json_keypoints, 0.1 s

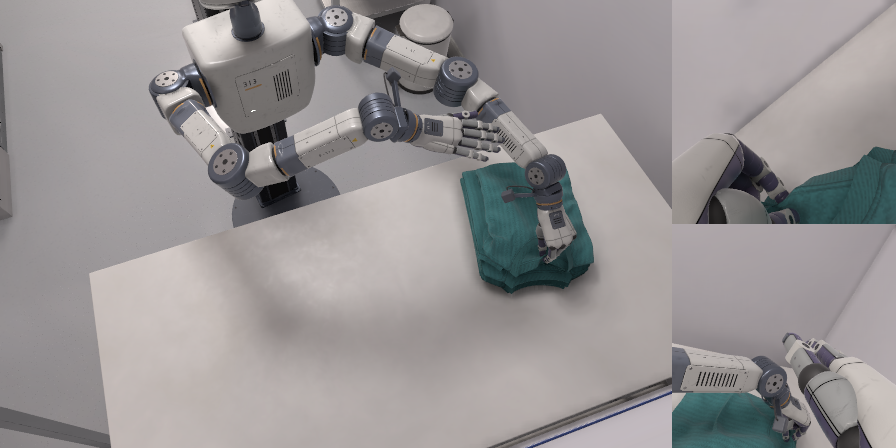R 545 263 383, -2 39 -92, 55 77 31, 30, tips 55 104 74, 27 144 97, 5 154 102, -18 145 97, -40 123 85. L 788 435 91, 16 -3 -99, -97 18 -17, 0, tips 15 -46 123, 15 -62 125, 7 -45 63, -10 -43 56, -22 -41 51. Base. Camera 1057 -245 1333, -43 18 -89, 46 89 -4
{"right": {"points": [547.4, 216.6, 493.4, 530.8, 243.9, 375.1, 558.3, 282.2, 390.5], "thumb": [55.4, 104.1, 74.0], "index": [26.9, 143.5, 96.6], "middle": [4.6, 153.7, 101.6], "ring": [-17.6, 145.3, 97.4], "little": [-40.2, 122.8, 85.3]}, "left": {"points": [768.3, 439.1, 209.7, 778.1, 436.9, 89.7, 797.5, 433.3, 93.0], "thumb": [15.2, -46.4, 123.4], "index": [15.4, -62.0, 124.6], "middle": [6.7, -45.1, 62.5], "ring": [-9.7, -43.0, 55.8], "little": [-21.7, -41.5, 51.0]}, "base": [0.0, 0.0, 0.000]}

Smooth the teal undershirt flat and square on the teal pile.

{"right": {"points": [547.8, 216.3, 493.3, 531.3, 243.9, 375.1, 558.5, 281.7, 390.3], "thumb": [55.7, 103.7, 74.2], "index": [26.4, 142.8, 97.3], "middle": [4.8, 153.2, 102.2], "ring": [-17.5, 145.3, 97.5], "little": [-40.2, 122.8, 85.2]}, "left": {"points": [769.3, 439.1, 209.8, 779.2, 436.8, 89.8, 798.6, 433.3, 93.2], "thumb": [17.3, -61.3, 116.6], "index": [18.3, -45.8, 119.0], "middle": [6.6, -44.9, 63.2], "ring": [-9.8, -43.2, 55.6], "little": [-21.0, -40.6, 51.9]}}
